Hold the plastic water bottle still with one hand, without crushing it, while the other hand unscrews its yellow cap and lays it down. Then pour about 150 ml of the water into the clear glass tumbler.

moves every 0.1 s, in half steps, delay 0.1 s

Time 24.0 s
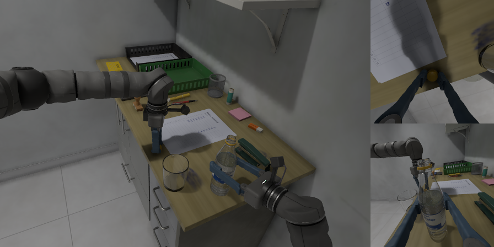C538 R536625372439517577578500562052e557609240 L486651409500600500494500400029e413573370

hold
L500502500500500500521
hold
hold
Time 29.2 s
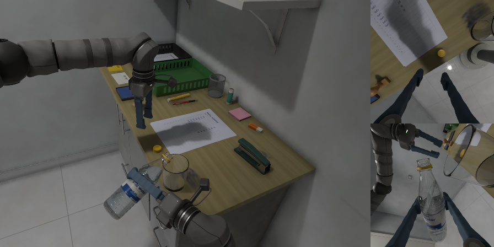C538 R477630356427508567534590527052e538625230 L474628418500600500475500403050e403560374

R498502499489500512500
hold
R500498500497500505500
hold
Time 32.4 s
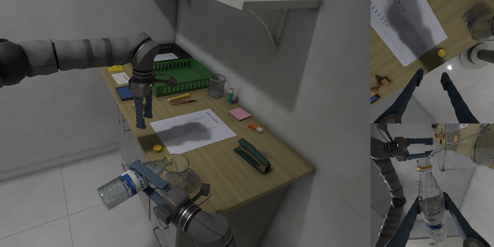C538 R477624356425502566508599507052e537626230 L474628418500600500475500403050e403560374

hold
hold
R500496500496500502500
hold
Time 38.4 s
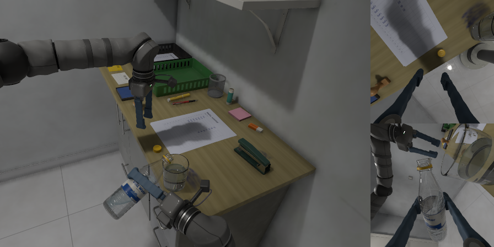C538 R477630357427508568537588529052e538625230 L474628418500600500475500403050e403560374

R517458504523500472500
R527442506523500472500
R543422512523500472500
R557408516520500473500
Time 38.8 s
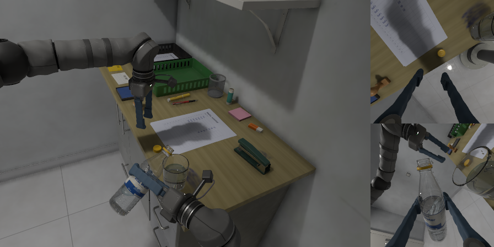C538 R481622358429511569551576540052e544622231 L474628418500600500475500403050e403560374

R572400519522500471500
R580400520523500472500
R591404522525500469500
R596410525527498467500e555448522
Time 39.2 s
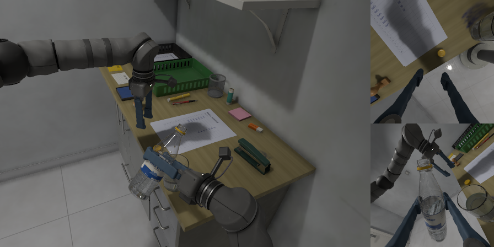C538 R493607361431514571562562549052e555614234 L474628418500600500475500403050e403560374

R602424527528500466500
R607440528529500464500
R608466529530500462500
R608492529530500462500
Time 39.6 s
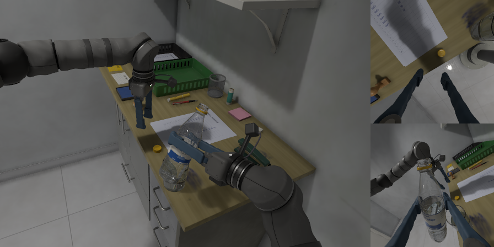C538 R509597365433516573572540557052e562606237 L474628418500600500475500403050e403560374

R602526527529500464500
R598554526527500467500
R588580523524500471500
R578596520522500474500
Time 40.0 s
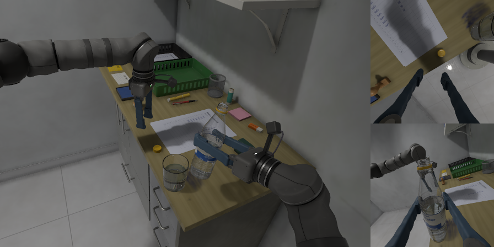C538 R525603369436517575577517562052e563605238 L474628418500600500475500403050e403560374

R564598516517500478500
R550592512514502483500
R535580509509502487500
R526568505507502490500
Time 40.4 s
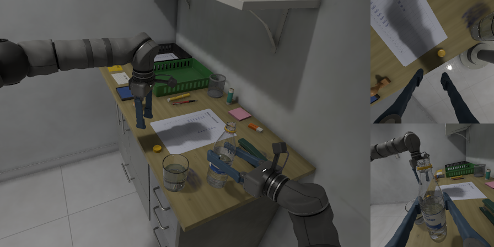C538 R534618372438517577578504562052e559608239 L474628418500600500475500403050e403560374

R514550504
R508536503
R504522501
R502512501
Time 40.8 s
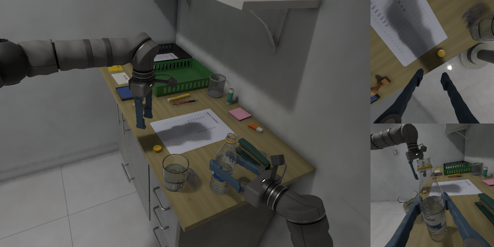C538 R536625372439517577578501562052e557609240 L474628418500600500475500403050e403560374

R500506500
hold
hold
hold
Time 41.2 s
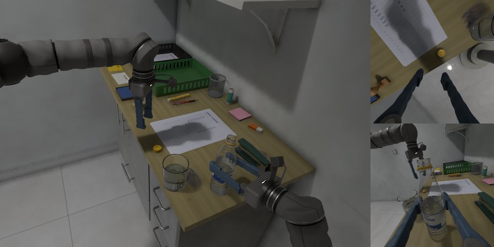C538 R536625372439517577578501562052e557609240 L474628418500600500475500403050e403560374

R500502500501500498536
hold
hold
hold
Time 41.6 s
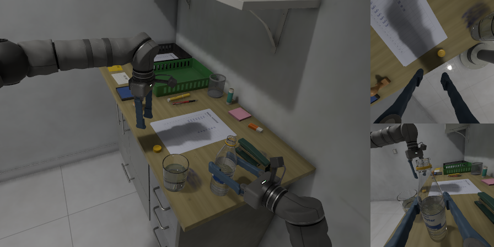C538 R536626372439517577579500562083e557609240 L474628418500600500475500403050e403560374

hold
R500500500
R502500497
R506500492
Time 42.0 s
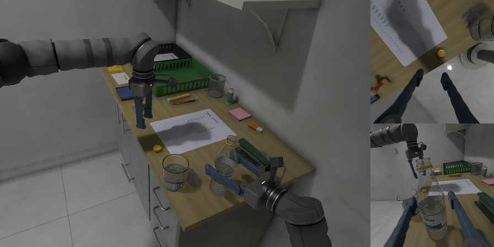C538 R536626372439517577578500562088e557609240 L474628418500600500475500403050e403560374

R515496481
R524492468
R537484452
R548474438
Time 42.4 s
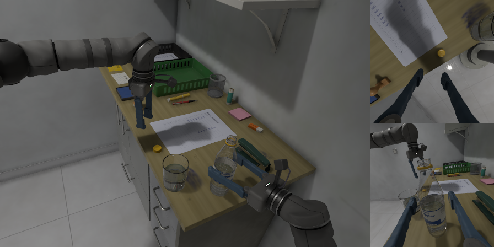C538 R539624368439517577579500562088e559609236 L474628418500600500475500403050e403560374

R559464426500500500536
R567456417
R566456414
R561460418499498502500
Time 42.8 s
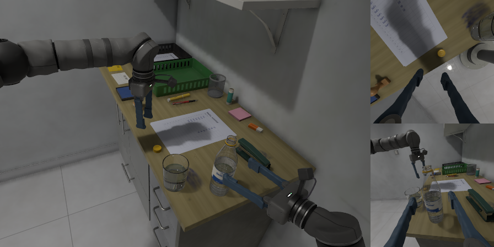C538 R549619356440518578579500561088e565606225 L474628418500600500475500403050e403560374

R553466432
R539474449
R527484467
R514490483
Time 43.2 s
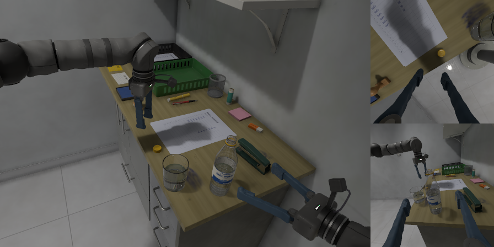C538 R556614347439518577579500562124e569603217 L474628418500600500475500403050e403560374

hold
R502498497
hold
hold
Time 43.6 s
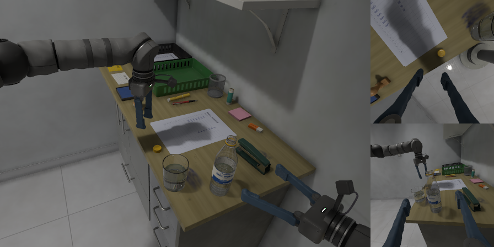C538 R557613346439517577578500562124e570603216 L474628418500600500475500403050e403560374

hold
hold
hold
hold
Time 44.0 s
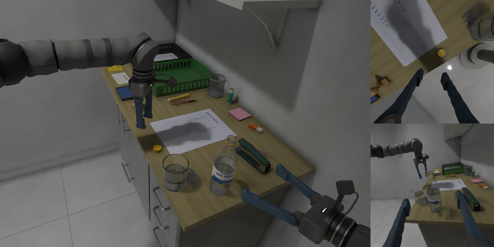C538 R557613346439517577578500562124e570603216 L474628418500600500475500403050e403560374

hold
hold
hold
hold
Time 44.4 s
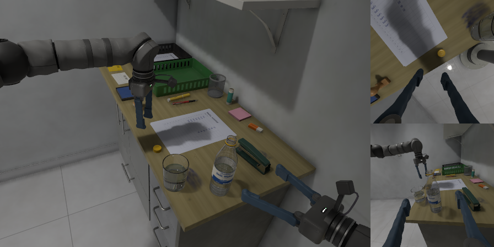C538 R557613346439517577578500562124e570603216 L474628418500600500475500403050e403560374

hold
hold
hold
hold
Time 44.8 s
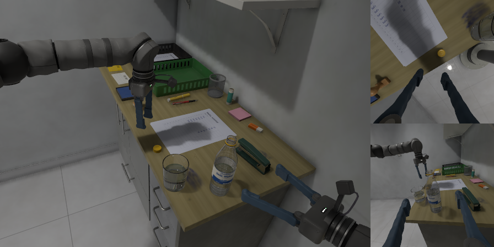C538 R557613346439517577578500562124e570603216 L474628418500600500475500403050e403560374

hold
hold
hold
hold
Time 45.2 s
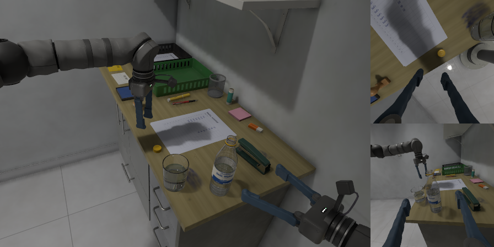C538 R557613346439517577578500562124e570603216 L474628418500600500475500403050e403560374

done
